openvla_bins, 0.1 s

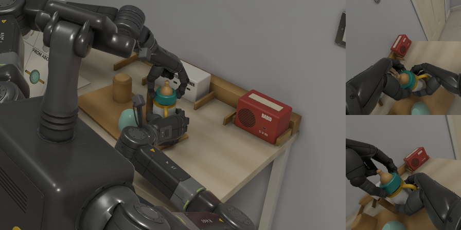R -23 -4 1536, -15 -30 94, 99 -2 15, 51, tips 15 13 124, 21 78 126, 4 80 125, -13 80 121, -27 75 109. L -19 -57 1498, -9 81 58, -96 8 -26, 52, tips 15 -13 124, 24 -80 125, 7 -79 125, -10 -43 56, -22 -42 51. Base. Camera 957, 7 -82 -57

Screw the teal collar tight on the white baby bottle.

128 128 128 128 128 128 96 128 128 128 128 128 128 128 128 128 128 128 128 128 128 128 128 128 128 126 152 145 98 128 128 128 128 128 128 128 128 128 128 128 128 128 128 128 128 128 128
